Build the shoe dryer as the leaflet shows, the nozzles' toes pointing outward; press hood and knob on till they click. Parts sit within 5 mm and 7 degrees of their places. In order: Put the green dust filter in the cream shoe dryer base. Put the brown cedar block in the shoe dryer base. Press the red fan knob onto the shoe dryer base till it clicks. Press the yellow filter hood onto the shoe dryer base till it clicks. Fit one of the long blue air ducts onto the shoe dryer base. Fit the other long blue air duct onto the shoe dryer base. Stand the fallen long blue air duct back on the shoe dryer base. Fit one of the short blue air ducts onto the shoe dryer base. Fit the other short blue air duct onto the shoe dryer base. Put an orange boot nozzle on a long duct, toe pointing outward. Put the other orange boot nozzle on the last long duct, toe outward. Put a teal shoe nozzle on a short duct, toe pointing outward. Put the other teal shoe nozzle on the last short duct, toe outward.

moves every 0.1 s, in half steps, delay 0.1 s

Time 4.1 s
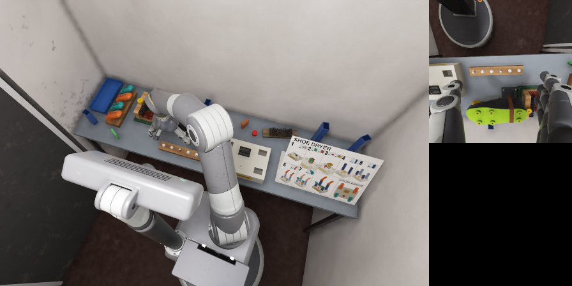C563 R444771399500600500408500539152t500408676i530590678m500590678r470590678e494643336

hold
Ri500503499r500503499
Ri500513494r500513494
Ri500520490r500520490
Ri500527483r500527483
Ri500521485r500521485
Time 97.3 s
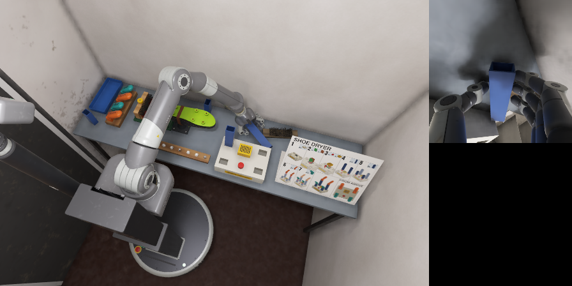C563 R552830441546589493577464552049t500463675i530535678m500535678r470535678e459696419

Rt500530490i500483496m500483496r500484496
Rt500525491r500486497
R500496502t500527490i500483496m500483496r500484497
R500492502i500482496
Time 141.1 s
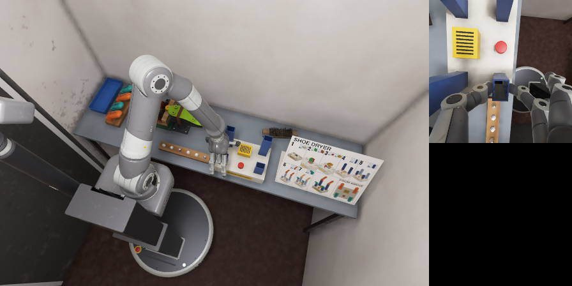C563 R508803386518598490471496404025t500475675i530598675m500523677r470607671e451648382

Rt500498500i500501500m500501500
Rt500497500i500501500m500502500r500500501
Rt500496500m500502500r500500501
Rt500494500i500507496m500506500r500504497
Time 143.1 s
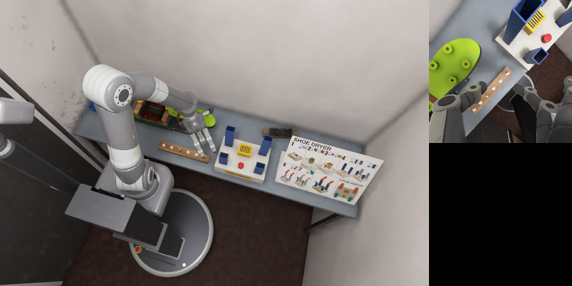C563 R476782409517598503542495409054t500460675i530624657m500538678r470625657e428634361

R397500574497434505500
R397500574497434505500
R395502574497432505500
R397502574497432505500
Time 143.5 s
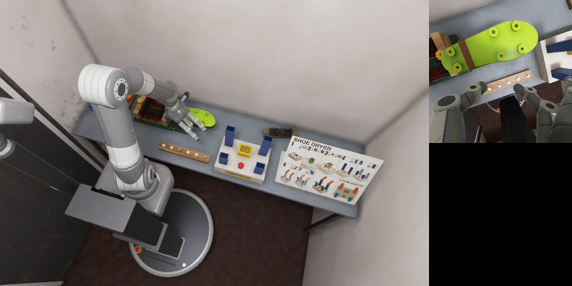C563 R453782425513599508581494442054t500460675i530624657m500538678r470625657e424635364

R397500574499434504500
R397500574498434502500
R398500576497434503500
R400502575497434503500
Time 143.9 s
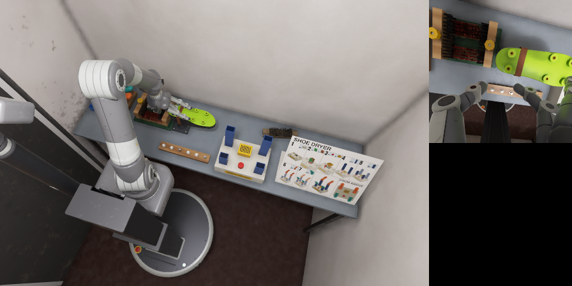C563 R431782442507599510599494490054t500460675i530624657m500538678r470625657e421638372

R400502575497434503500e497526552
R399500573498434500500e495530554
R399500573498434500500
R397502574498434500500
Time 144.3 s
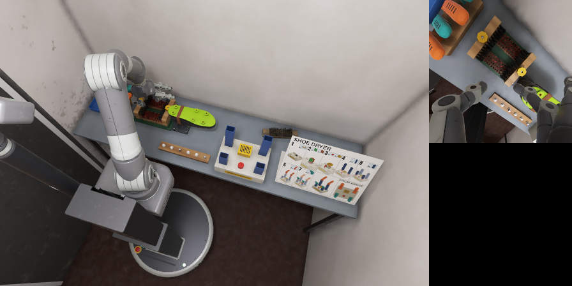C563 R408783458502600509591495540054t500460675i530624657m500538678r470625657e419644383

R398502576498434498500
R400502575500436498500
R401502573500436498500
R415518562500444498500
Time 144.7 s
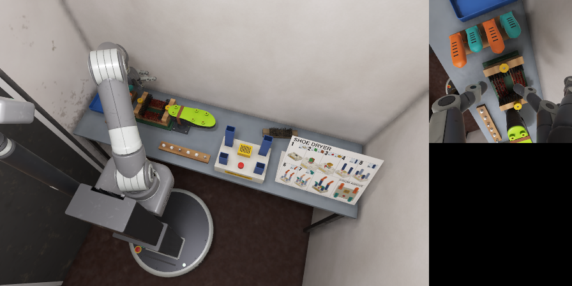C563 R385783475499600506560495580054t500460675i530624657m500538678r470625657e414654397

R435548547500458500500
R459566529500474500500
R482564512502488502500
R497546503
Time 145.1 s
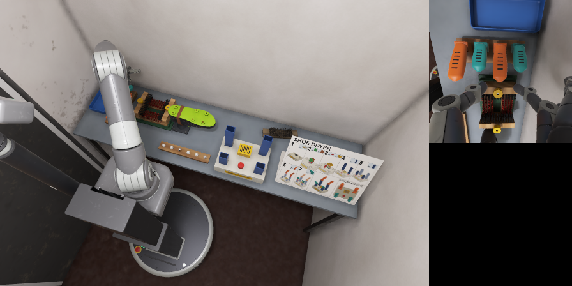C563 R370792485499600504530496595054t500460675i530624657m500538678r470625657e409667409

hold
R504504499
hold
hold
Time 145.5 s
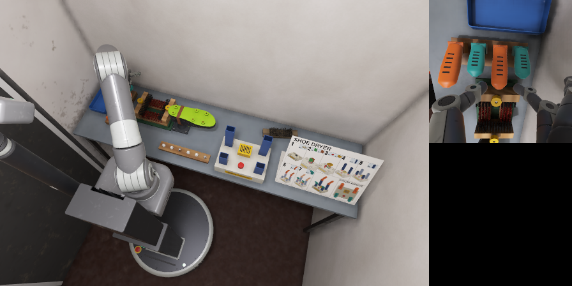C563 R370798486498600505529495596054t500460675i530624657m500538678r470625657e408670411

hold
hold
R502498498
hold
hold
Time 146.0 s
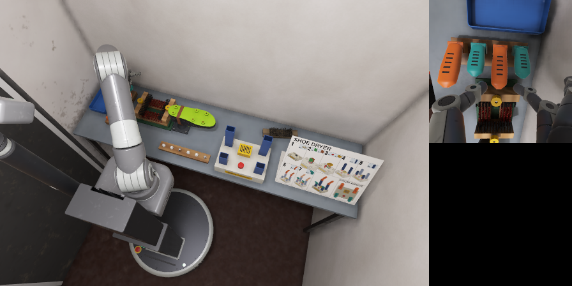C563 R370798486498600506529495596054t500460675i530624657m500538678r470625657e408670411

hold
hold
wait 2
R500520498500500498500
R500540498500502498500
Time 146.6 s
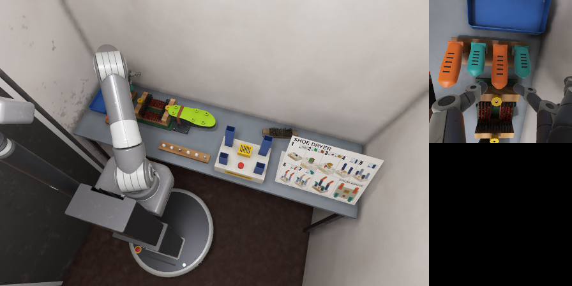C563 R370798486498600506529495596054t500460675i530624657m500538678r470625657e408670411

R500548500
R500540502
R502524500
hold
